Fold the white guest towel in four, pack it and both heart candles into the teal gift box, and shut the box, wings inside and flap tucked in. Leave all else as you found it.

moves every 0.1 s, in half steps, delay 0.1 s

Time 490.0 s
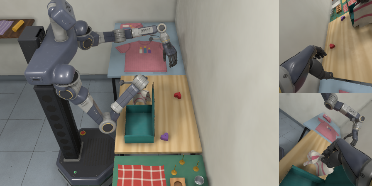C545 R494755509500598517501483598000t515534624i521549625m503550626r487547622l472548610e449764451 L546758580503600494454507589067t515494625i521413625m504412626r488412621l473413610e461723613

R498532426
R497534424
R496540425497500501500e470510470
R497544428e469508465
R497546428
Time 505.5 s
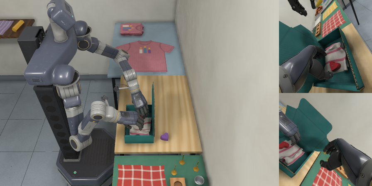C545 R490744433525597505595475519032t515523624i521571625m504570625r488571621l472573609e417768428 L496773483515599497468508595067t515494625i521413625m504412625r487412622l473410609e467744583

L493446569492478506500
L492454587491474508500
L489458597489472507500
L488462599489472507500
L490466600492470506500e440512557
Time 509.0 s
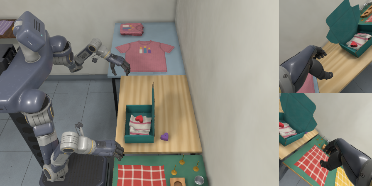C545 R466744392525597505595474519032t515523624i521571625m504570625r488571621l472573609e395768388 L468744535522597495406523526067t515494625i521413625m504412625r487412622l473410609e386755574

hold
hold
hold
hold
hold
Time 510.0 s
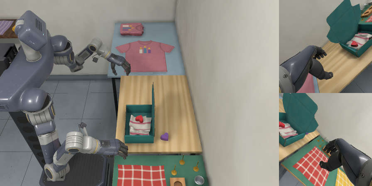C545 R472745393524597505594475525047t515516624i521578625m504578625r488578622l472581609e396767387 L469744536522597494406523525067t515494625i521413625m504412625r487412622l473410609e386755574

R587518510493468496500
R593518512493466496500t500498500
R593520510491466495500l499501500
R593520510491466495500l499502500
R593518510494466494500e559458472
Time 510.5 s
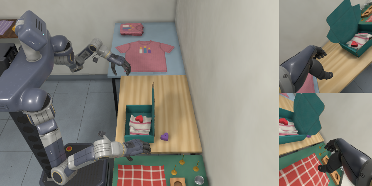C545 R500751396525597506579476557066t515506624i521587625m504587625r488588621l472589609e411759378 L469744536522597494406523525067t515494625i521413625m504412625r487412622l473410609e386755574

R593518510494466494500
R594520508491466495500
R593520510491466495500
R591518511492466493500
R585518516494464494500
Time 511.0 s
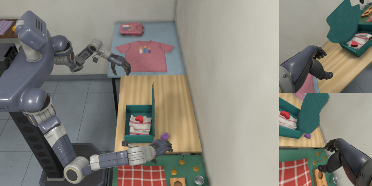C545 R526757399526596507555479581066t515506624i521587625m504587625r488588621l472590609e431744376 L469744536522597494406523525067t515494625i521413625m504412625r487412622l473410609e386755574

R565520532493464496500
R541524552491466495500
R516528572492466493500
R497530585494466494500
R489532591493466496500
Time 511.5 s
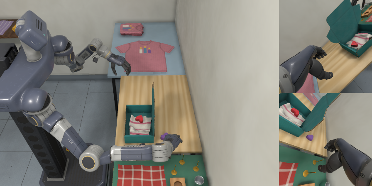C545 R536765415527596510524484596066t515506624i521587625m504587625r488588621l472590609e445736385 L469744536522597494406523525067t515494625i521413625m504412625r487412622l473410609e386755574

R489532591490466497500e522494536
R490530587492468498500
R491526579495470496500
R490522560495476496500
R493512538497486497500
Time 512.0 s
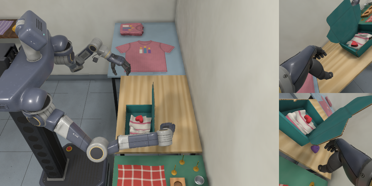C545 R533773437526596510495490599066t515506624i521587625m504587625r488588621l472590609e450735394 L469744536522597494406523525067t515494625i521413625m504412625r487412622l473410609e385755574

R495504517498494499500
R497502503500498500500
hold
R498498499
hold
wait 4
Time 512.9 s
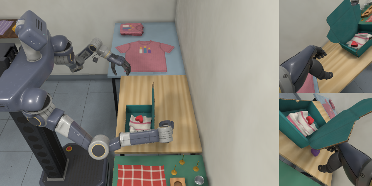C545 R533774439527596511492491599066t515506624i521587625m504587625r488588621l472590609e451735396 L469744536522597494406523525067t515494625i521413625m504412625r487412622l473410609e385755574

R495500511500496500500
R490506526498492499500
R489516536496488499500
R488524538496488499500
R494530527498492499500
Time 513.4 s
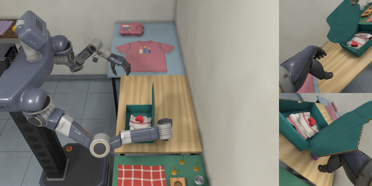C545 R531777446526596511485493599066t515506624i521587625m504587625r488588621l472590609e451735400 L469744536522597494406523525067t515494625i521413625m504412625r487412622l473410609e385755574

R498536514500496500500
R500536506
R502536501
R504534501
R502532501
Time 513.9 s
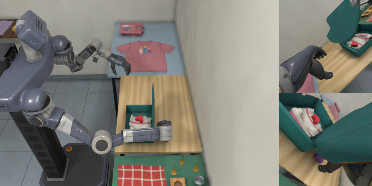C545 R532787449526596511483493598066t515506624i521587625m504587625r488588621l472590609e452736404 L469744536522597494406523525067t515494625i521413625m504412625r487412622l473410609e385755574

R502524501
R500514500
R498506499
hold
hold
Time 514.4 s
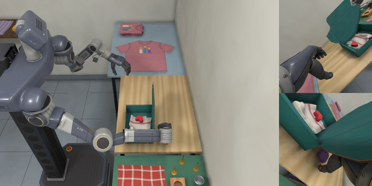C545 R533791449526596511483493598066t515506624i521587625m504587625r488588621l472590609e453735406 L469744536522597494406523525067t515494625i521413625m504412625r487412622l473410609e385755574

hold
Rt500509500i500491500m500492500r500491500l500493500
Rt500513500i500487500m500488500r500488500l500489500
Rt500513500i500488500m500488500r500488500l500490500
Rt500511500i500488500m500488500r500488500l500490500
Rt500509500i500488500m500488500r500488500l500489500
Rt500497500i500488500m500501500r500488500l500489500
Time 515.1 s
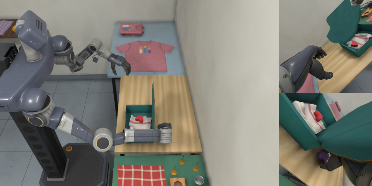C545 R533791449526596511483493598038t515519624i521571625m504574626r488572622l472575610e453735406 L469744536522597494406523525067t515494625i521413625m504412625r487412622l473410609e385755574

Rt500499500i500491500m500499499l500492500
Rt500506498i500501499m501497498r500499500l500497500
Rt500514498i500501499m500494499
Rt501518496i500499498m500494498
Rt500515497m500493498
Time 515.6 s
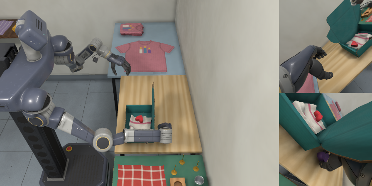C545 R533791449526596511483493598034t516520624i521564625m504573625r488564622l472566610e453735406 L469744536522597494406523525067t515494625i521413625m504412625r487412622l473410609e385755574

Rt500514497i500494498m501490497r500498500l500499500
Rm501489498
hold
Rm500490498
R497492497
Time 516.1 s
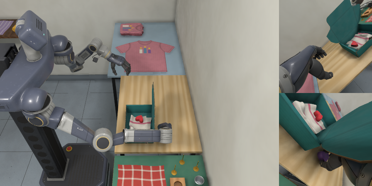C545 R533791449526596511483493598032t516522624i521564624m504573626r488563622l472565610e453735406 L469744536522597494406523525067t515494625i521413625m504412625r487412622l473410609e385755574

R495482496
R492464491
R491448483e495494469
R492440464500504500500
R493440439500508500500
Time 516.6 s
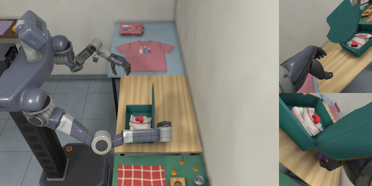C545 R531783446526596511483494598032t516522624i521564624m504573626r488563622l472565610e451735399 L469744536522597494406523525067t515494625i521413625m504412625r487412622l473410609e385755574

R495444419502510501500
R496446409500510500500
R498448405500510500500
R498448405500510500500t498514497
R494450410500510500500
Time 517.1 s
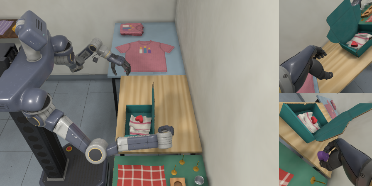C545 R531769425527596509492493599032t516522624i521564624m504573626r488563622l472565610e448733389 L469744536522597494406523525067t515494625i521413625m504412625r487412622l473410609e385755574

R483454418500512500500
R462460438500512500500e468506455
R435472466500510500500e447534455
R412482488500510500500
R399486503500510500500
